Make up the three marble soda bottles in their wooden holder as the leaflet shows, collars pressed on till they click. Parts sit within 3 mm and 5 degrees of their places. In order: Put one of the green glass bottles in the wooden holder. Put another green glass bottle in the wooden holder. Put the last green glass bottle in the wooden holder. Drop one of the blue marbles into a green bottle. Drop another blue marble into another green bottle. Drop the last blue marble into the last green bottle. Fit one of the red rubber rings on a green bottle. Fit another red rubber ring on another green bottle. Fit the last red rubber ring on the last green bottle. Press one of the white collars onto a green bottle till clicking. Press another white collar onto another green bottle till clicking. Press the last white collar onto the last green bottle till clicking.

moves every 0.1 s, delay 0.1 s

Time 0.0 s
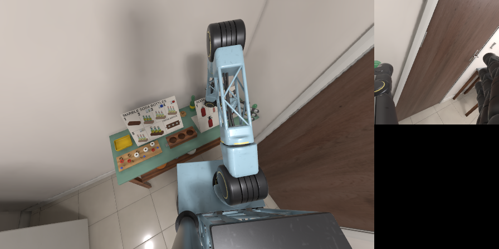C558 R609671390597507479483462409152t500408676i530590678m500590678r470590678e532556369 E495558

hold
R499500500502500500500t500503500i500497500m500497500r500497500
R497499501504500500500t500507500i500493500m500493500r500493500
R492498502509501500500t500510500i500490500m500490500r500490500
R486497504515501500500t500510499i500490499m500490499r500490499
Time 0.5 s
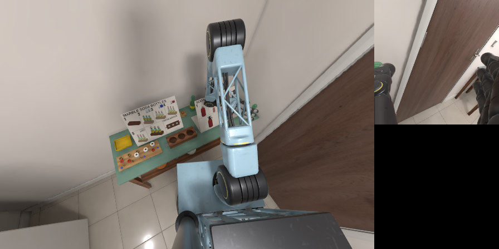C558 R608670390597508479483466407148t500413677i530584679m500584679r470584679e532556369 E495558

R478494506521501501500t500509499i500490499m500490499r500490499
R470491507527502503500t500507500i500490500m500490500r500490500
R460488509533503504500t500507500i500490500m500490500r500490500
R450485511538505506500t500507500i500489500m500489500r500489500
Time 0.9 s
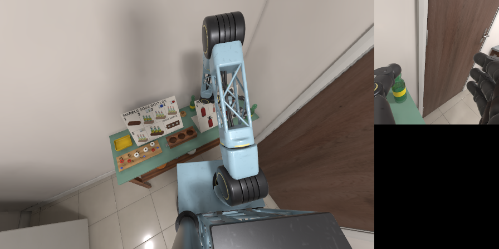C558 R594667394596520482480507402122t500424676i530570678m500570678r470570678e525547361 E495558

R441482510541506509500t500507500i500489500m500489500r500489500
R434481508541507512500t500508499i500489500m500489500r500489500
R431481505539508513500t500508499i500489500m500489500r500489500
R430481503536509514500t500509499i500489500m500489500r500489500
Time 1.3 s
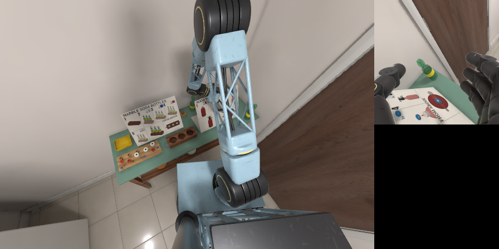C558 R570661398591541491468553421102t500432676i530558678m500558678r470558678e520535348 E495558

R430483499533511516500t500509500i500489500m500489500r500489500
R429485495531511517500t500510500i500489500m500489500r500489500
R429487492528512518500t500511500i500488500m500488500r500488500
R429489488525513518500t500511500i500488500m500488500r500488500
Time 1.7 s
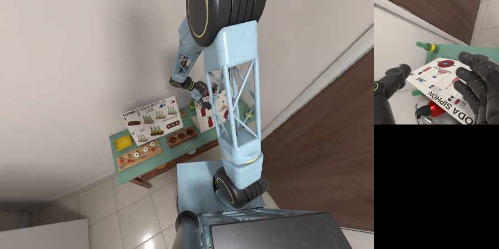C558 R539654397578562504444573461078t500442676i530544678m500544678r470544678e516523330 E495558

R430490488523514519500t500510500i500495500m500495500r500495500
R430491490521514519500t500511500i500495500m500495500r500495500
R429495490518515519500t500511500
R429501490516516519500t500511500
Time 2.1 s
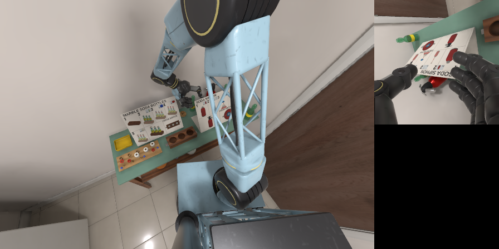C558 R507650392560579514421561500058t500455676i530536678m500536678r470536678e515516317 E495558

R429503489514517519500t500507499i500495499m500495499r500495499
R429502487512518519500t500501500i500499500m500499500r500499500
R429499486510518520500t500502500
R430497485509517520500t500505500i500499500m500499500r500499500
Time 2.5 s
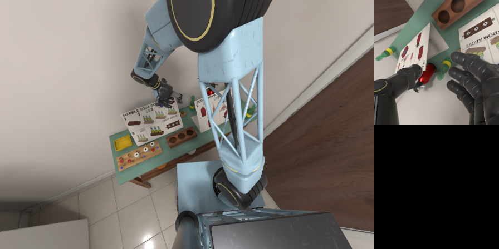C558 R476651387541589518412534533047t500462675i530532678m500532678r470532678e511515312 E495558

R431494484508518519500t500513498i500494499m500494499r500494499
R431492483507518519500t500501500i500501500m500501500r500501500
R431490481505518520500
R432488479504518520500t500495501
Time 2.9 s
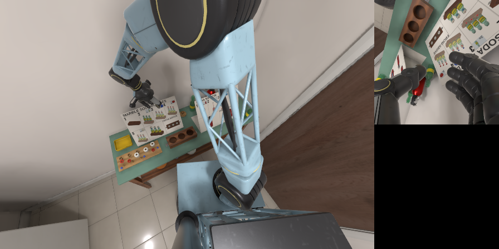C558 R441647379517596521421501561041t500467675i530532678m500532678r470532678e505515306 E495558

R433485477502519520500
R434483475501519519500
R436481474500519519500
R437480472498519520500
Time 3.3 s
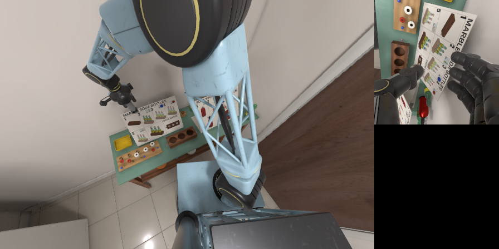C558 R415640369499598521441482579045t500465676i530533678m500533678r470533678e502515303 E495558

R439477470496520520500
R441475469495521519500
R443474467493522519500
R445474466491522519500
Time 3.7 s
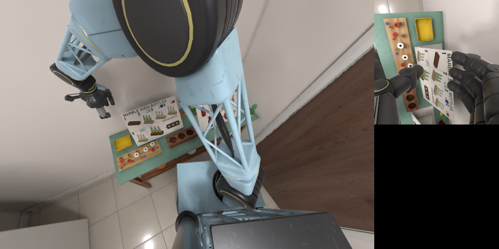C558 R385628354475595518480476595045t500465676i530533678m500533678r470533678e498515296 E495558

R451475468490522517500
R459477470490521515500
R467482474490518512500
R475485479491515510500
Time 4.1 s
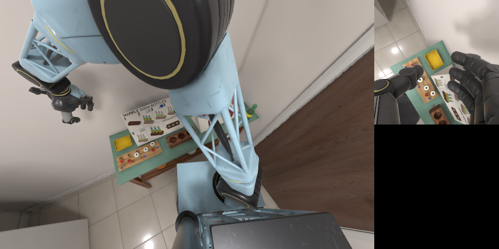C558 R366618340460591515515490598045t500465676i530533678m500533678r470533678e495515292 E495558

R483490486493512508500
R490493491496508505500
R495496495497504503500
hold
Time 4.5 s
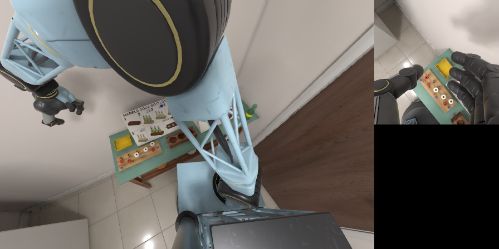C558 R361615336455588514528499596045t500465676i530533678m500533678r470533678e494515290 E495558

hold
hold
hold
B497500498
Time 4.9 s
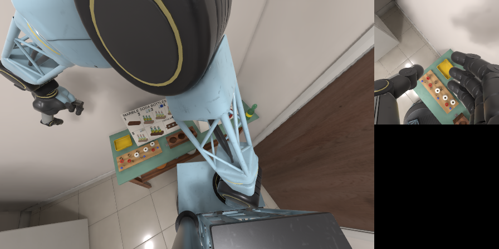C558 R361615336455588513528500596045t500465676i530533678m500533678r470533678e494515290 E495558

B490500492
B480500483
B470501474
R501499500 B462501466
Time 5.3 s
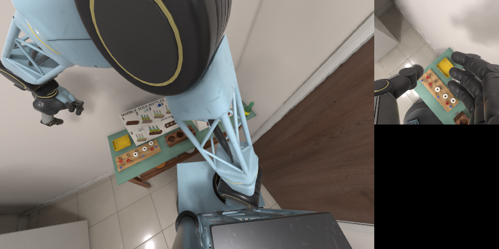C558 R361615336455588513528500596045t500465676i530533678m500533678r470533678e495515289 E495558

B454502460
R501500500 B446502454
B440503450
B436503446
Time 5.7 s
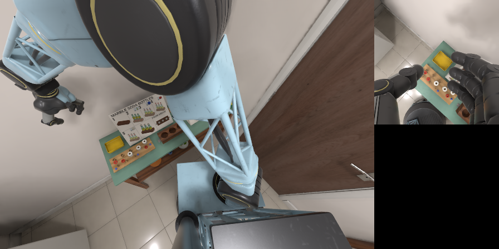C558 R361615336455588513528500596045t500465676i530533678m500533678r470533678e494515290 E495558

B433503444
R500500500 B432504443
B432504442
B434503445
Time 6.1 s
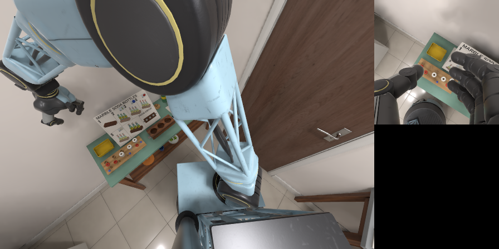C558 R361615336455588513528500596045t500465676i530533678m500533678r470533678e494515290 E495558

B437503448
B441503450
B447503456
B455502463
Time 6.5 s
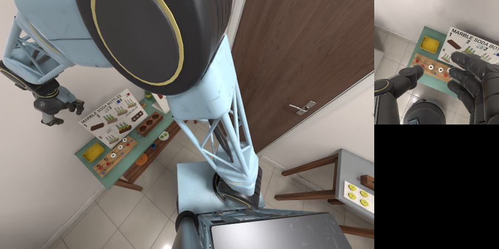C558 R361615336455588513528500596045t500465676i530533678m500533678r470533678e494515290 E495558

R499500500 B464501471
B473501478
B482501485
R500500500 B492501493
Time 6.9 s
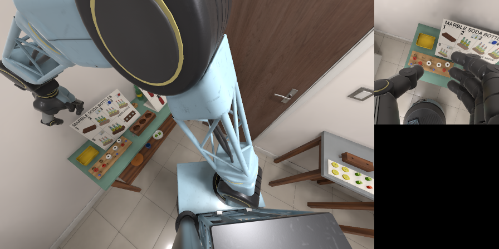C558 R361615336455588513528500596045t500465676i530533678m500533678r470533678e494515290 E495558

B503501495
B513500490
B523500482
B532500474
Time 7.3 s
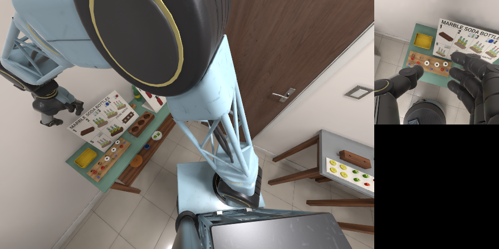C558 R361615336455588513528500596045t500465676i530533678m500533678r470533678e494515290 E495558

R501500502 B540499467
R501500503 B548499461
B555498459
B560498455
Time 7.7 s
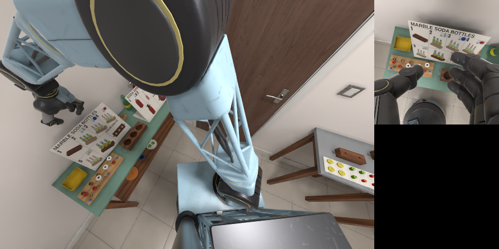C558 R361615336455588513528500596045t500465676i530533678m500533678r470533678e495515290 E495558

R501500501 B564497452
B567497450
R501500502500500500500 B569497450
R501500500 B570496449
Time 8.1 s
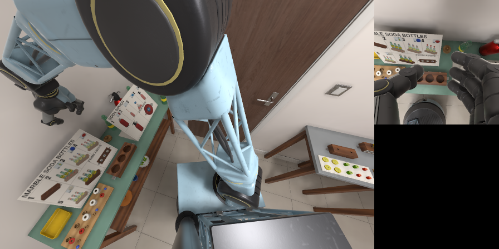C558 R361615336455588513528500596045t500465676i530533678m500533678r470533678e495515290 E495558

B568496450
B565497454
B561497458
R500499498 B555497460
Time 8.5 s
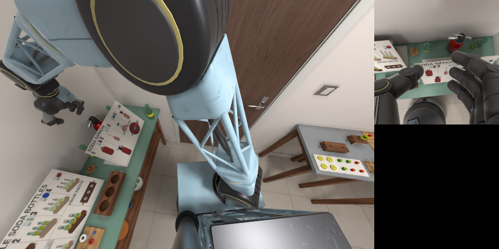C558 R361615336455588513528500596045t500465676i530533678m500533678r470533678e495515290 E495558

B549498466
B542498472
R500499497 B533499477
B523499484
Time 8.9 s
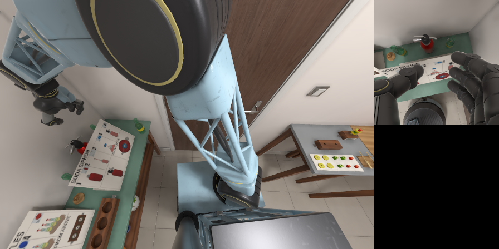C558 R361615336455588513528500596045t500465676i530533678m500533678r470533678e494515287 E495558

R500499496 B514499491
hold
hold
hold
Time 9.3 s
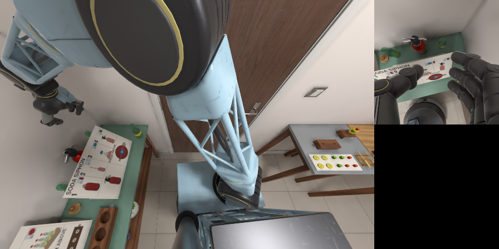C558 R361615336455588513528500596045t500465676i530533678m500533678r470533678e495515290 E495558

hold
R497506503500499499500 B500500500
R493513503
R488521506500498498500
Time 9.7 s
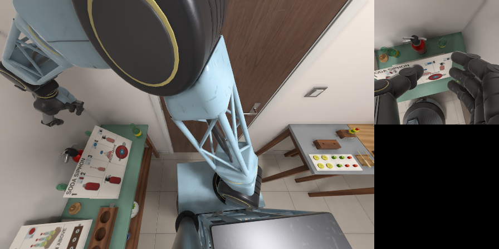C558 R359618336456589513527500596045t500465676i530533678m500533678r470533678e492517291 E495558

R484526509500497497500
R480532512500496497500
R478538513500495496500
R477541514500495496500
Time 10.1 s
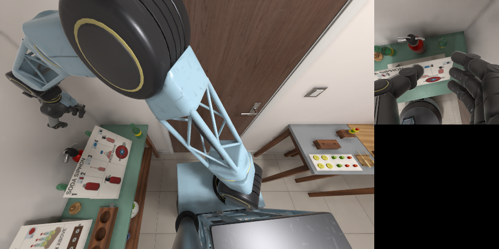C558 R351631341460591510521499598045t500465676i530533678m500533678r470533678e480526297 E495558

R476541514500496496500
R476541514500496496500
R476541514500495496500
R476542514500495496500
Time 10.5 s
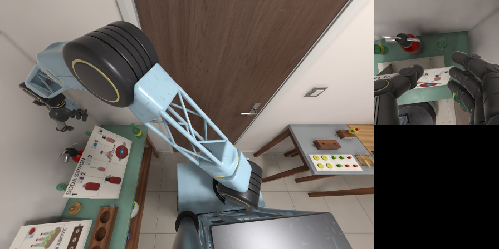C558 R341650347466594507514498599045t500465676i530533678m500533678r470533678e465541306 E495558

R476542514500495497500
R476541514500496497500
R477541514500496496500
R477540514500495496500
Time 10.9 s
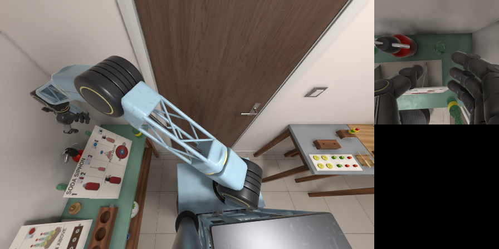C558 R330668353472596505507497600045t500465676i530533678m500533678r470533678e451561312 E495558

R477539513500495497500
R481533512500496498500
R485527509500497498500
R491519505
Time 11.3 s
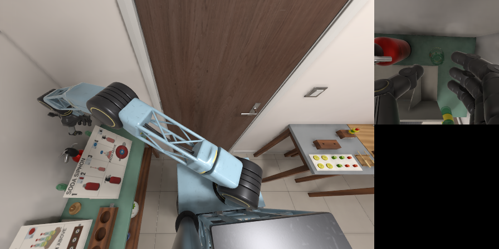C558 R322683358477597502501498600045t500465676i530533678m500533678r470533678e441583317 E495558

R496514502
R499507501
hold
hold
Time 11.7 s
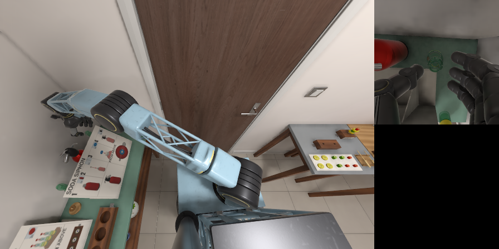C558 R320687359477597502500498600045t500465676i530533678m500533678r470533678e440588317 E495558

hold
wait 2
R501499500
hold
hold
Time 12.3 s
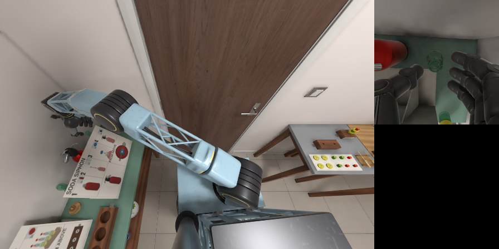C558 R320687359477597503501497600045t500465676i530533678m500533678r470533678e440587317 E495558

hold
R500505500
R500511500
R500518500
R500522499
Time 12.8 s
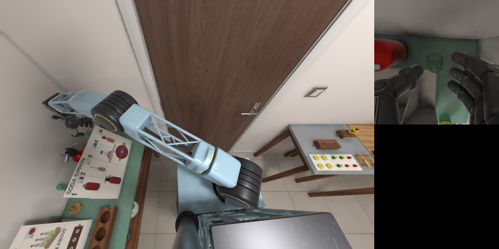C558 R320689359477597503501497600045t500465676i530533678m500533678r470533678e439588317 E495558

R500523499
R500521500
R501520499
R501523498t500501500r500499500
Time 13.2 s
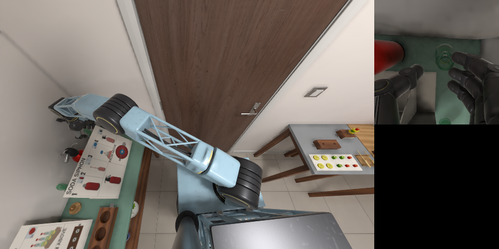C558 R319696360476597504501496600042t500465676i530534678m500530675r470533678e437592317 E495558

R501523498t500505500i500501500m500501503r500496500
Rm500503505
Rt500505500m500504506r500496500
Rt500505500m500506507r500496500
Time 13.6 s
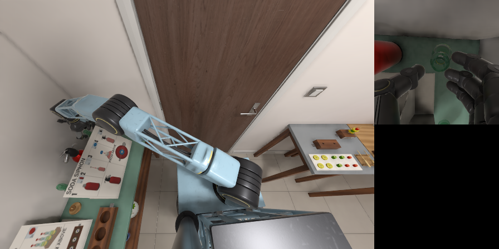C558 R319697360475597505501495600031t500468676i530534678m500522671r470530678e437592317 E495558

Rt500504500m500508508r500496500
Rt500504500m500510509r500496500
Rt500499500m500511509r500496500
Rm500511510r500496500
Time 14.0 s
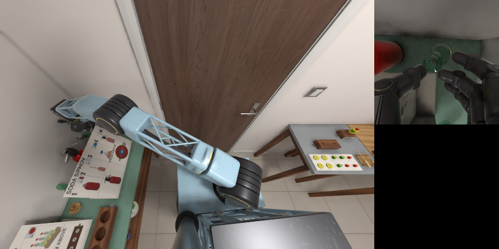C558 R319698359475597504501496600017t500471676i530534678m500511668r470526678e437593317 E495558

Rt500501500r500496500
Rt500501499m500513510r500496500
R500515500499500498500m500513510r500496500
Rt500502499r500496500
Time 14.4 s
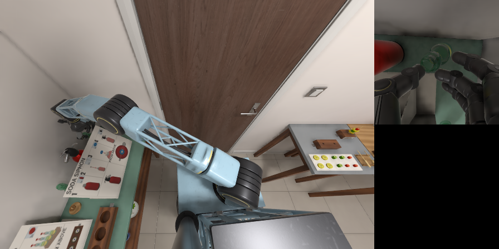C558 R319698359476597503501497600015t500468676i530534678m500507668r470521678e437593318 E495558

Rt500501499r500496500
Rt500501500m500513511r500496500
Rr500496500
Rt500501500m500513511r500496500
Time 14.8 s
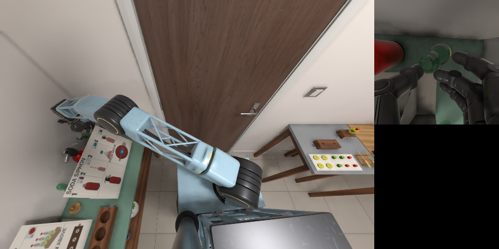C558 R319698359476597503500497600015t500465676i530534678m500504667r470516678e437594318 E495558

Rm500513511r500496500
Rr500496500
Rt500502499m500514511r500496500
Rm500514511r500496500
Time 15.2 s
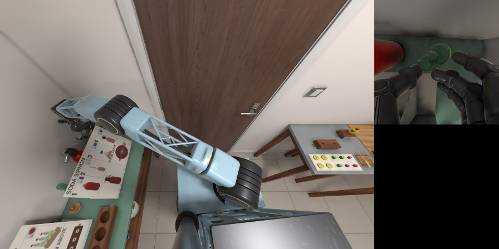C558 R319699359476597502500498600013t500463677i530534678m500500667r470512678e437594318 E495558

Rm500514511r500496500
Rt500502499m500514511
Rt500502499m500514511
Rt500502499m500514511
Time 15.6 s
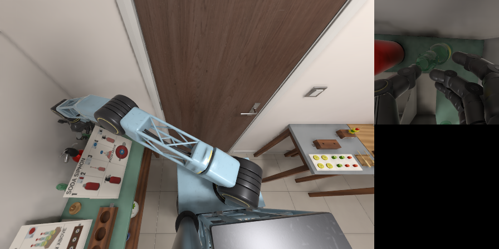C558 R319699359476597502500498600013t500460676i530534678m500496667r470507678e437594318 E495558

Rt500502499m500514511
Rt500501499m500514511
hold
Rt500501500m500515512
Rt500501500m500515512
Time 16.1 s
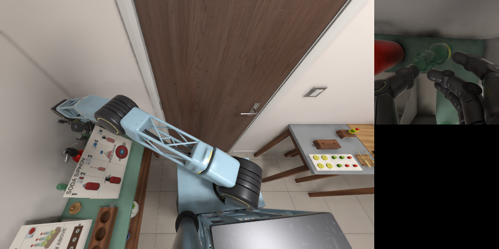C558 R319699359476597502500498600012t500457676i530534678m500493666r470507678e437594318 E495558

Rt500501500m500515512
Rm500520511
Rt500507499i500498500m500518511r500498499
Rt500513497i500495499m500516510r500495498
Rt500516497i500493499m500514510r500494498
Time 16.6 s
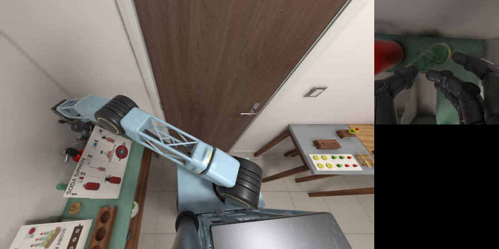C558 R319699359476597502500498600012t500456676i530534678m500491666r470507678e437594318 E495558

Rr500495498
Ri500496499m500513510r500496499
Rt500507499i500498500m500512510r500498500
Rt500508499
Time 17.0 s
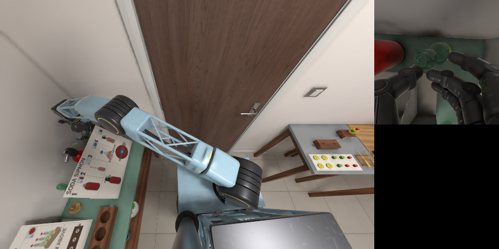C558 R319699359476597502500498600004t500464675i530527677m500492667r470500676e437594318 E495558

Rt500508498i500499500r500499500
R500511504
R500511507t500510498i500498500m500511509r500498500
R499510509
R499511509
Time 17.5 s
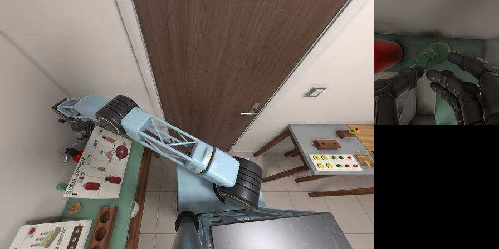C558 R319699361476597502500498600003t500466675i530525677m500492668r470498676e437596319 E495558

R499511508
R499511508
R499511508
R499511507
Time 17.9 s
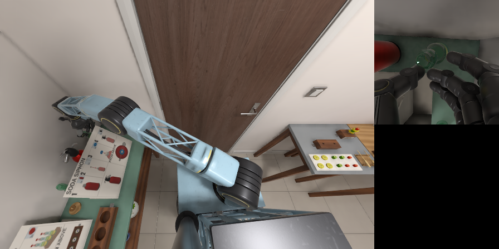C558 R319698364476597502500498600003t500467675i530525677m500493668r470498676e437598320 E495558

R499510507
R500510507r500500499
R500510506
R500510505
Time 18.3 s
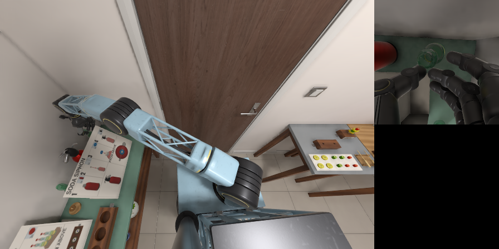C558 R319697367476597502500498600002t500470674i530525677m500495670r470497675e437600321 E495558

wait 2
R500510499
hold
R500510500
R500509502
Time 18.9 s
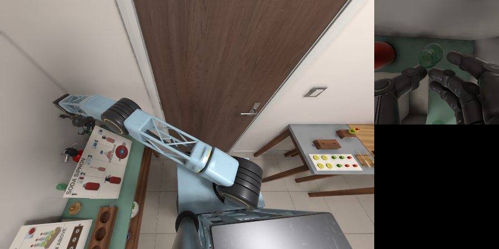C558 R318697368476597502500498600001t500471674i530525677m500496670r470498675e437601322 E495558

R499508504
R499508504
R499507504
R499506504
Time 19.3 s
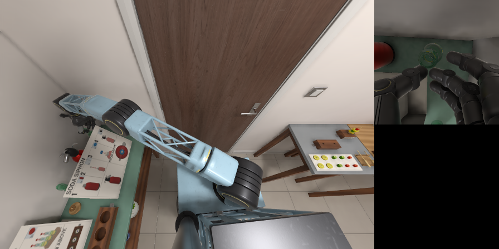C558 R318697370477597502500498600001t500472674i530525677m500497671r470498675e437604322 E495558

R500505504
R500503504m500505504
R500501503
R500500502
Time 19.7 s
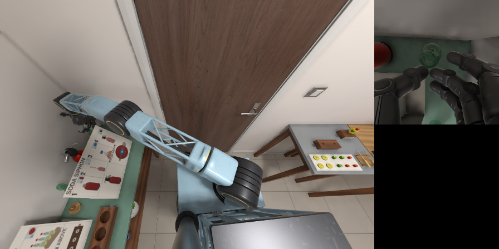C558 R318697371477597502500498600001t500474673i530525677m500499673r470498675e437607323 E495558

R500499502
R501496502t500498500i500502500m500510503r500509502
R501493501t500494502i500506501m500521504r500524504
R500489500t500491502i500508501m500527502r500530503
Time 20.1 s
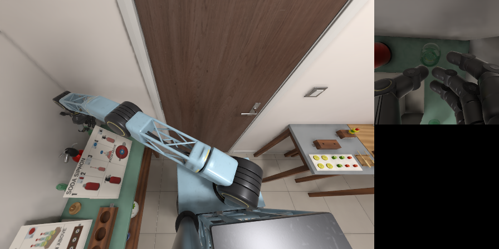C558 R318696372477597503500498600009t500473673i530526677m500505676r470502676e438607323 E495558

R500488500t500492502m500520501r500521501
R500490500500501501500m500515500r500516500
R499493499500503502500
R498495498501504503500m500505500
